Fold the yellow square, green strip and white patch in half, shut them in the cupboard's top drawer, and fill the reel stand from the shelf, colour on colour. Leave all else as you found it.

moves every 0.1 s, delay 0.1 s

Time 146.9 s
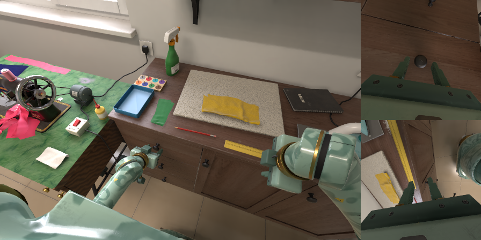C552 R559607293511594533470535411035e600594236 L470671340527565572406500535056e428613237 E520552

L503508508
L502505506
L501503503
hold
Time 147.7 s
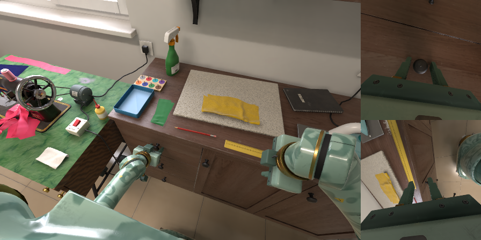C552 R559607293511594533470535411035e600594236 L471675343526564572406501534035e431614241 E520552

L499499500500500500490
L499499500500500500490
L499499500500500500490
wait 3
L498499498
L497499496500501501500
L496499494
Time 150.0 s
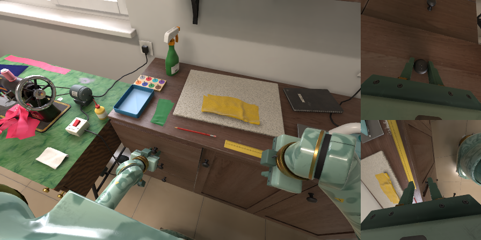C552 R559607293511594533470535411035e600594236 L469674338526564572406500534034e429613236 E520552

L491499482500501501500
L491499480
L490499480
L490499480
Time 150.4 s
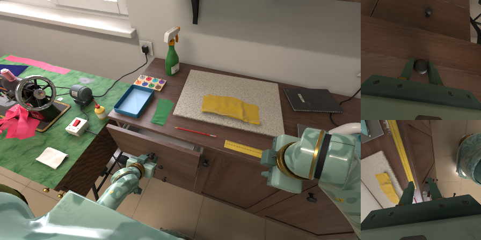C552 R559607293511594533470535411035e600594236 L466674330526564572406500534034e427611230 E520552

L490499479
L490499479
L490499480
L490499480
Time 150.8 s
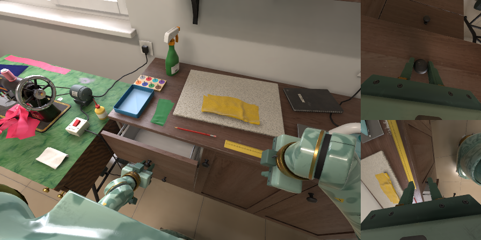C552 R559607293511594533470535411035e600594236 L463674321526564572406500534034e424608222 E520552

L490499480
L490499479
L490499479
L490499479
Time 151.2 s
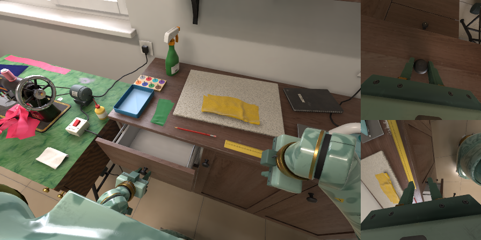C552 R559607293511594533470535411035e600594236 L460674313526564572406500534034e422604215 E520552

L490499480
L490499480
L490499479
L489499479
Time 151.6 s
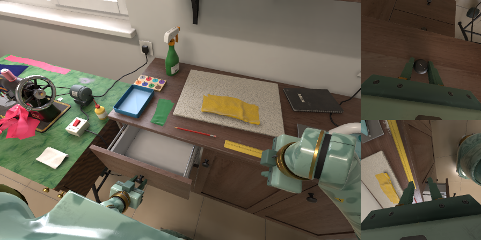C552 R559607293511594533470535411035e600594236 L457674304526564572406500534034e420600209 E520552

L489499479
L490499479
L490499480
L490499480
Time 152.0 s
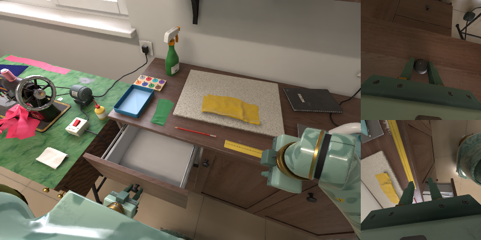C552 R559607293511594533470535411035e600594236 L453674295526564572406499534034e419595203 E520552

L490499481
L491499483
L492499488
L494499493
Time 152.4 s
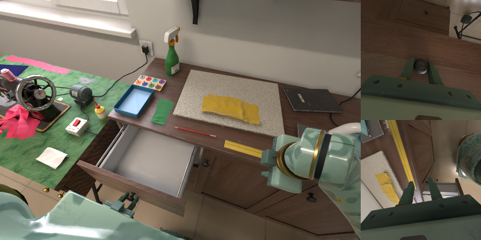C552 R559607293511594533470535411035e600594236 L451674288526564572406499534034e418591198 E520552

L495499497
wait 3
L496499498
L496500497
L495500495
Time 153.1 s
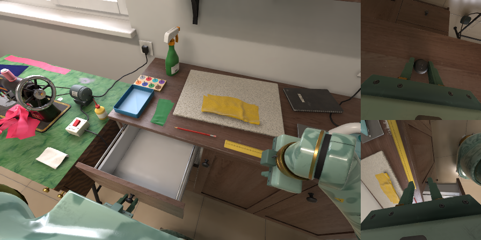C552 R559607293511594533470535411035e600594236 L450674287526564572406499534034e418590197 E520552

L495500493
L494500493499501501500
L495500494
L495500494
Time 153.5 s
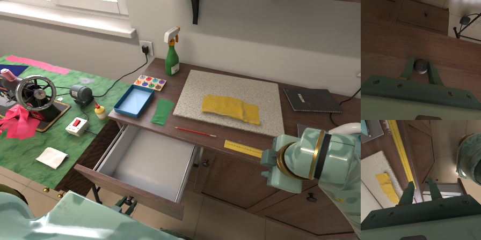C552 R559607293511594533470535411035e600594236 L449674285526564572406499534034e418589196 E520552

L495500493500501500500
L495500493
L495500493
L495500493
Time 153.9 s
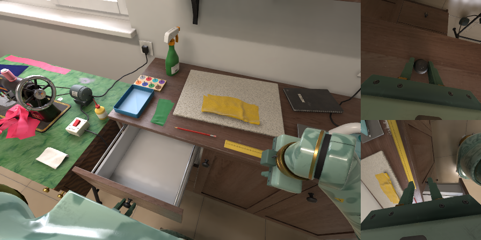C552 R559607293511594533470535411035e600594236 L449674282526564572406499534034e417588195 E520552

L495500493
L496500493
L496500493
L496500493
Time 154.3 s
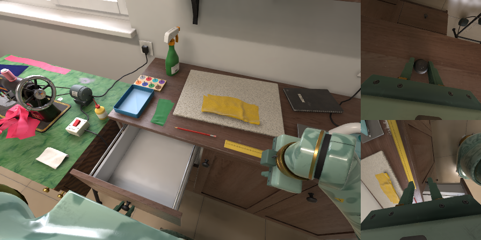C552 R559607293511594533470535411035e600594236 L448674280526564572406499534034e417586194 E520552

L496500493
L496500493
L496500492
L496500492
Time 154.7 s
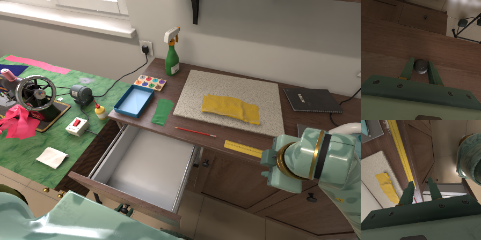C552 R559607293511594533470535411035e600594236 L447674278526564572406499534034e417585193 E520552

L496500493
L496500493
L496500493
L497500492
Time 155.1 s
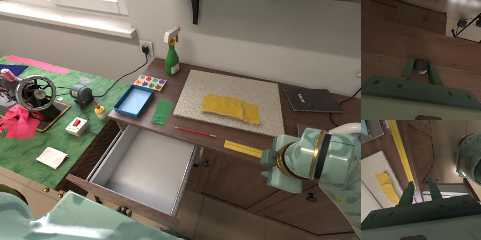C552 R559607293511594533470535411035e600594236 L446674275526564572406499534034e417584192 E520552

L497500493499501500500
L497500494
L498500496
hold
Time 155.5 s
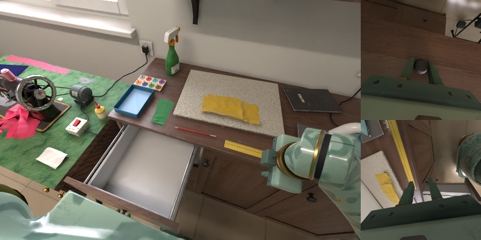C552 R559607293511594533470535411035e600594236 L445674273525565572406499534034e417582191 E520552

hold
L500500500500500500500
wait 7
L500500500500500500521
hold
hold
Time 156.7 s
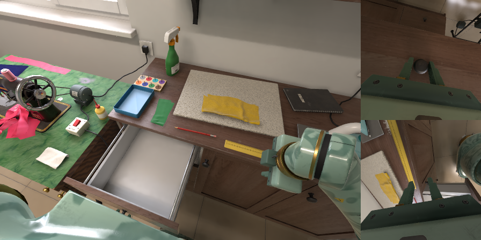C552 R559607293511594533470535411035e600594236 L445674273525565572406499534053e417582191 E520552

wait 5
R500499500 L500499499
R500494500e499495499 L499495498500501500500e494495501
R500486499e497488497 L499487499e493488500
R499479499e496482496 L499480500500501499500e495483498
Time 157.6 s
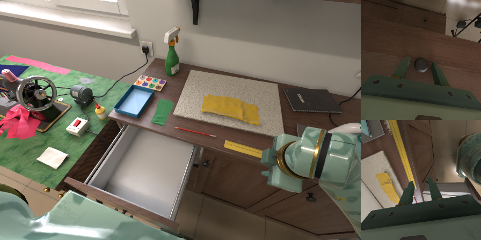C552 R559606294511594533470535411035e600594237 L445674273526565572406499535055e416583191 E520552

R499474499e498477499 L500475500e497479496
R500473500e500474500 L500473500e497478495
R500477500e497478497 L500476500e498480496
R500479500e494481495 L500478500e499481497
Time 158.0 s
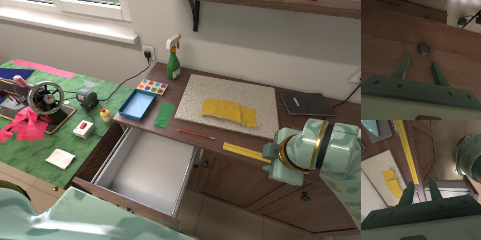C552 R560605297511594533470535411035e601594239 L447673276527564572406500535055e416584193 E520552

R500479500e494482495 L499479499e499481497
R500478500e495481496 L499478499e499481497
R500480500e494482495 L500479500e499481498
R500485500e489488491 L500485500e500485500
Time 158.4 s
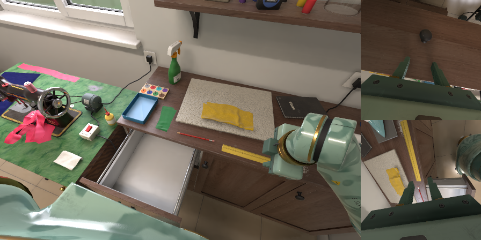C552 R561605300511594533470535411035e600595240 L447673279527564572406500535055e416585194 E520552

R500492500e491495492 L500493499e500491501
L500498500500500501500e500497501
hold
hold
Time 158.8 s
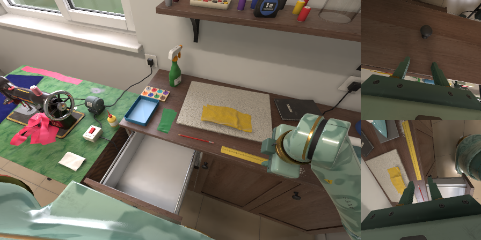C552 R561607301511594533470534411035e597596239 L448675280527565572406499535055e417586196 E520552

R500499500
hold
L499497500
L497493500499500500497
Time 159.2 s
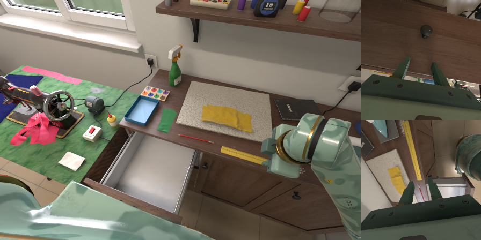C552 R561607301511594533470535411035e597596239 L448675280527565572406499535055e417586196 E520552

L494486500498500500500
L492479501498499500500
L489475503498500501500
L487474504498502502496
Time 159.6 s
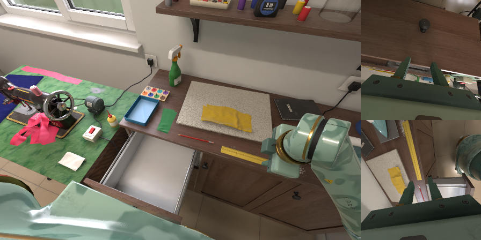C552 R561607301511594533470535411035e597596239 L445668280526567570406500535052e414582194 E520552

L485478506497504504500
L483483508497505506500
L483488510497507507500e470492515
L483492512497509508496
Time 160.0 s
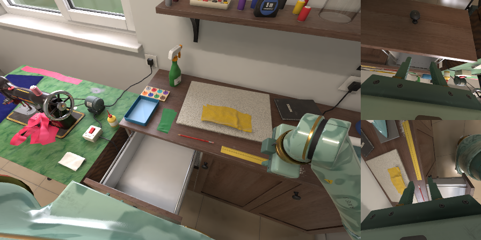C552 R561607301511594533470535411035e597596239 L438659283526572565409495541048e404575195 E520552

L483494513497510509500
L483495512496510509500
L482495512496510510500
L482495512497510510496
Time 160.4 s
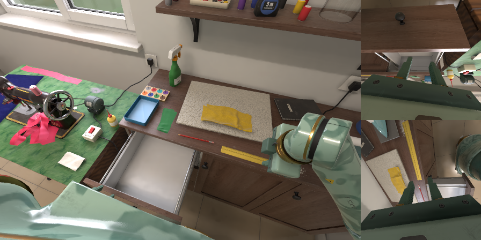C552 R561607301511594533470535411035e597596239 L431656288525578557418486555044e390572205 E520552

L482495511497509509500
L482494512496509509500
L482494512496510509500
L482495512497510509496
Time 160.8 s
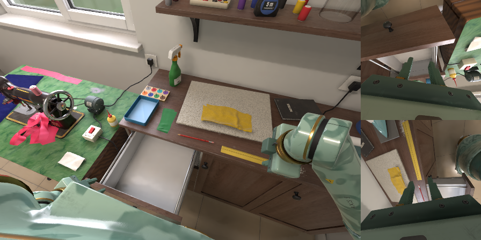C552 R561607301511594533470535411035e597596239 L423654294521584549429479567040e378567217 E520552

L481495512497510509500e484486530
L482495512496510509500e489490521
L482497511496510508500e493493515
L482499511496511508497e495496512
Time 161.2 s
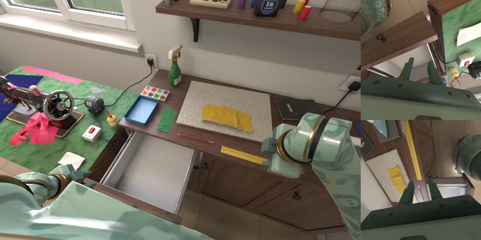C552 R561607301511594533470535411035e597596239 L415652298517589541444475579036e371560229 E520552

L482500510496511507500e496497513
L482502509496512506500e495495515
L482504509496512505500e495495517
L482504509496512505500e495495518
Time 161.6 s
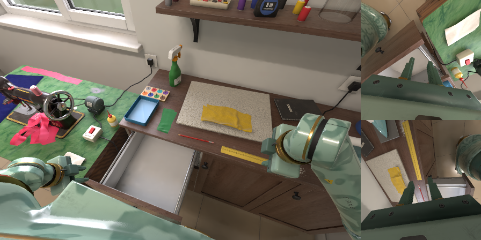C552 R561607301511594533470535411035e597596239 L407653303515593533461475589033e369559235 E520552

L482504509496512505500e495494519
L482504509496512505496e495492522
L481504509496512505500e496492523
L482504508496512505500e498495520
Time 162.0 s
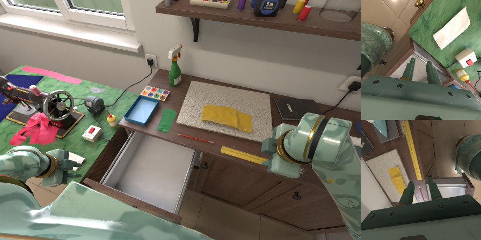C552 R561607301511594533470535411035e597596239 L400655307514596524480479596029e366555244 E520552

L482504508495512504500e499498517
L481504508495513505500e500501515
L481504509496513505500e501503513
L482504509496512505497e501503512
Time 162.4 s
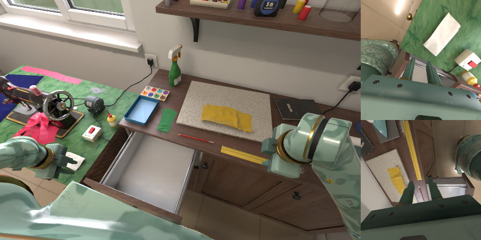C552 R561607301511594533470535411035e597596239 L392657310511598515500485599029e366554252 E520552

L481504509496512505500e502506511
L481504508496512505496e503509509
L481504508496512505500e502504512
L482504508496512505500e502501518
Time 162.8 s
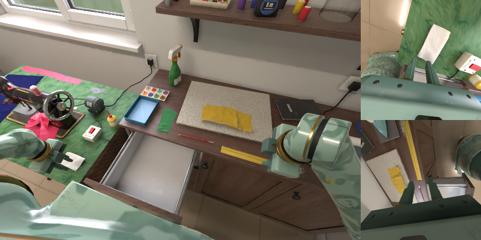C552 R561607301511594533470535411035e597596239 L384659314507599508519491598025e367557257 E520552

L482503508496511505500
L484502508496510504500
L488501505497507503500
L492500503499505502500
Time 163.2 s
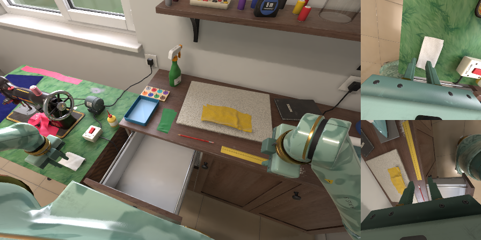C552 R561607301511594533470535411035e597596239 L377661318501600501536499593025e368557264 E520552

L496501501
hold
hold
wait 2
L500501500
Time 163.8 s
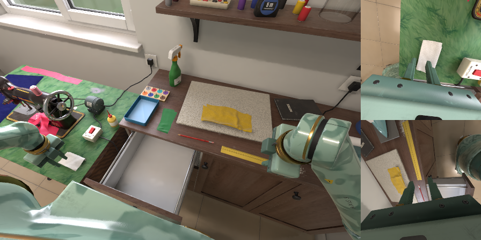C552 R561607301511594533470535411035e597596239 L375661318500600500538500592025e368557265 E520552

L500503500499500500500
L500505500
L500505500
L500505500
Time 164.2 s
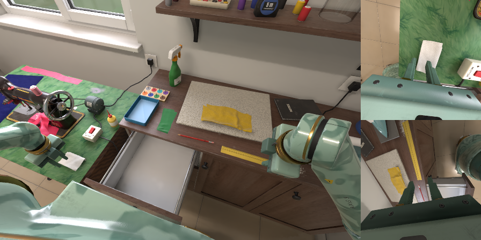C552 R561607301511594533470535411035e597596239 L375663318500600499538500592025e369559266 E520552

L500505499
L500505500
L500505500
L500505500
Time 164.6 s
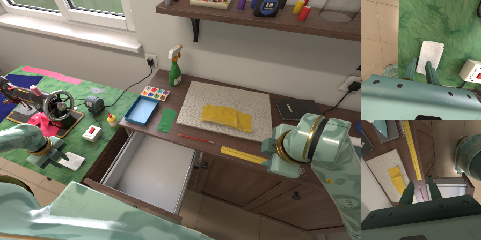C552 R561607301511594533470535411035e597596239 L375665318500600499538500592025e369561265 E520552

L500505499
L500505499
L500505500500500501500
L500506500
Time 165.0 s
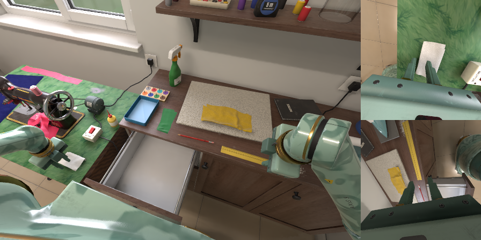C552 R561607301511594533470535411035e597596239 L375668318500600499538500592025e370564265 E520552

L499505500
L499505500
L500505499
L500505499
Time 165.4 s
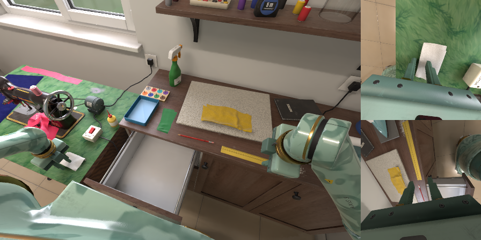C552 R561607301511594533470535411035e597596239 L375670318499600499539501592025e371567265 E520552

L500504500
L500503500
hold
hold
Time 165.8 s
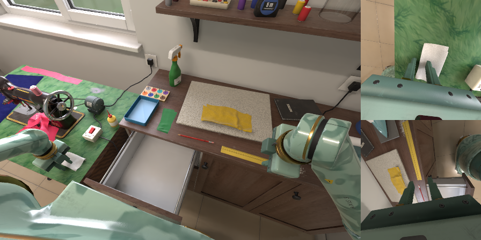C552 R561607301511594533470535411035e597596239 L375672318500600499538501592025e372569265 E520552

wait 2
L500500500
L500501500
L500502500
L500502499500500500494
hold
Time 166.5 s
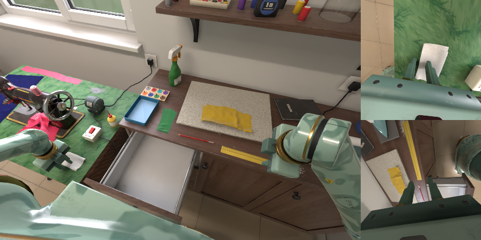C552 R561607301511594533470535411035e597596239 L375672318500600500539501592025e372569265 E520552

hold
hold
L499502499500500500495
hold
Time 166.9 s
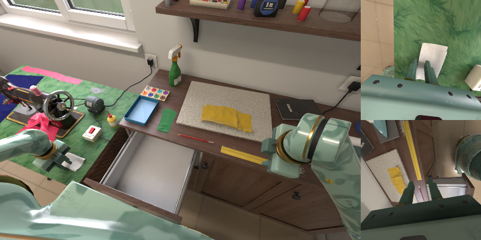C552 R561607301511594533470535411035e597596239 L375672318500600500539500592019e372569265 E520552

L500502499500500500495
hold
L500502499499500500497
hold
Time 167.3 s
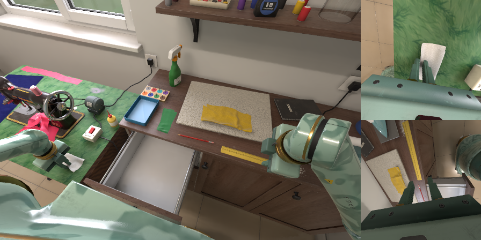C552 R561607301511594533470535411035e597596239 L375672318500600500539500592009e372569265 E520552

hold
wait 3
L500501499
hold
L500502500
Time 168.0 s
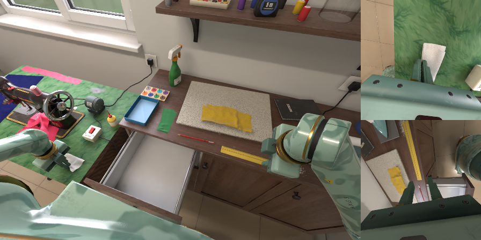C552 R561607301511594533470535411035e597596239 L375672318500600499539501592004e372569265 E520552

hold
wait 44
L500499499
L499497499
L499493500500500500495
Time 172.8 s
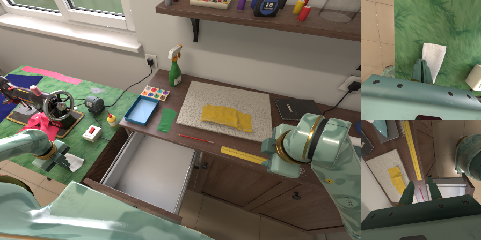C552 R561607301511594533470535411035e597596239 L375672318500600499539501592002e372569265 E520552

L500489500
L500487500
L500487499
L500487500
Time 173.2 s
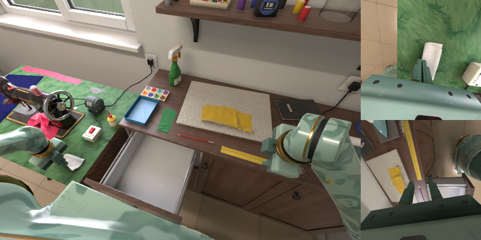C552 R561607301511594533470535411035e597596239 L374668318500600499539501592002e370564265 E520552

L501487500500500500500
L500487499
L500487499
L501488500
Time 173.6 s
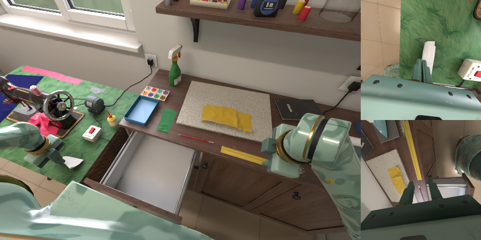C552 R561607301511594533470535411035e597596239 L374662318499600500539501592002e368557266 E520552

L501488500
L501487500
L500487500e498498491
L501488499e498501487
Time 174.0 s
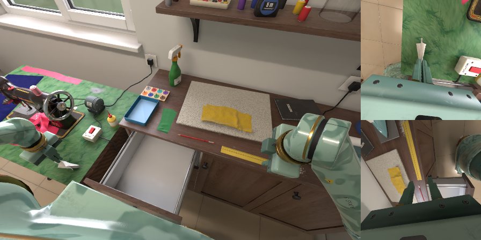C552 R561607301511594533470535411035e597596239 L375656318499600500539501592002e367553266 E520552

L500489499e499503490
L500491500e499502490
L500494500e500504493
L500497499
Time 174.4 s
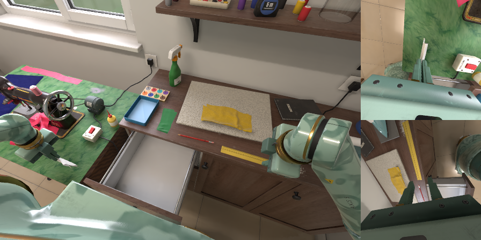C552 R561607301511594533470535411035e597596239 L375652318499600500539501592002e366553261 E520552

hold
hold
L500500500
hold
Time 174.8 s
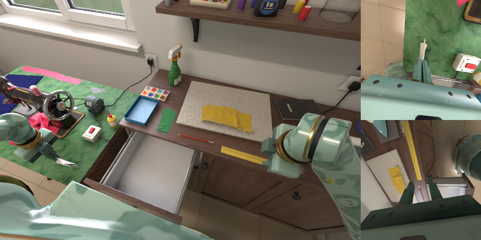C552 R561607301511594533470535411035e597596239 L375651318499600499539501592002e366554260 E520552

hold
hold
hold
hold
hold
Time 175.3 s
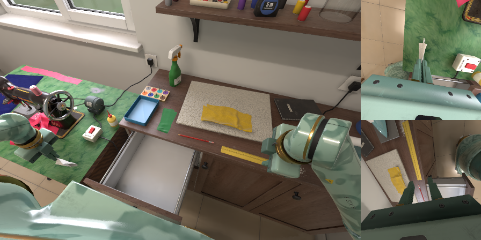C552 R561607301511594533470535411035e597596239 L375651318499600500539501592002e366554260 E520552

hold
hold
hold
L503500500500501500500
L507500500500503500500e501505497
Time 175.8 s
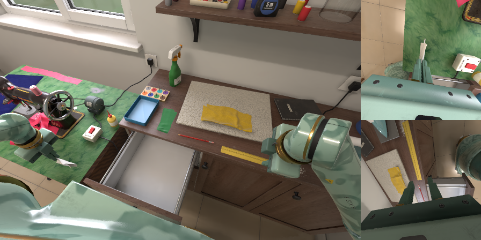C552 R561607301511594533470535411035e597596239 L375651318499600499539501592002e366554260 E520552

L512500501500506500500e502510494
L517500502500509500500e503513496
L522500502500511500500e504513499
L525500503500513500500e503508504
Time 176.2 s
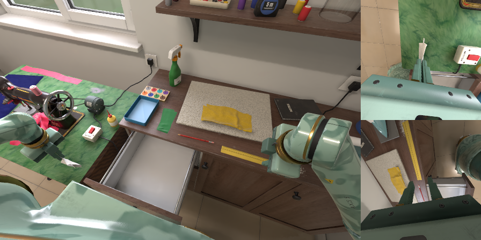C552 R561607301511594533470535411035e597596239 L381651319499600500549501587002e367558259 E520552

L526500503500514499500
L526500503500514499500
L526500503500513500500
L527500503500513500500
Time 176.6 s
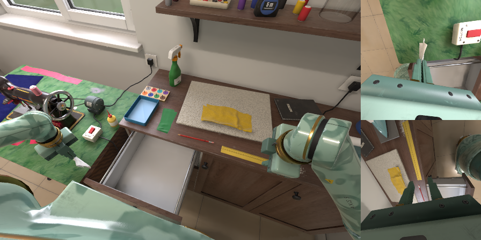C552 R561607301511594533470535411035e597596239 L392652320499600500566501575002e368560262 E520552

L526500503500514499500
L526500503500514499500
L526500503500513500500
L526500503500513500500
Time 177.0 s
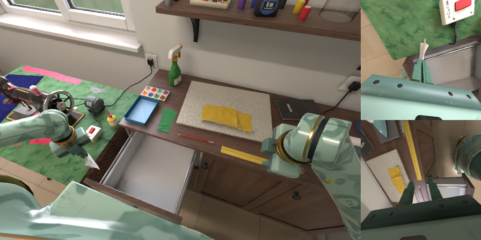C552 R561607301511594533470535411035e597596239 L404652321500600500580501560002e370560268 E520552

L525501502500514499500
L525502501500514499500
L523502499500513500500
L522503498500513500500
